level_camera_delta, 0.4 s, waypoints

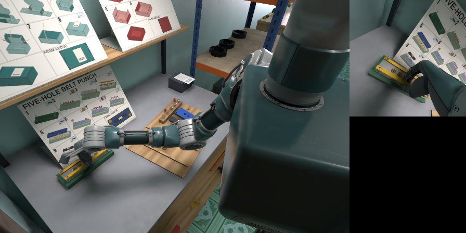R -331 681 497, -1 100 -1, -77 0 64, 6, tips 15 35 124, 23 56 126, 7 57 125, -11 43 56, -22 42 50. Base. Camera 736, 2 66 75, 100 -3 0

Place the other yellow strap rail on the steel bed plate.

R500506500500500500494t500501500i500499499m500500500r500500500l500500500 B500500500
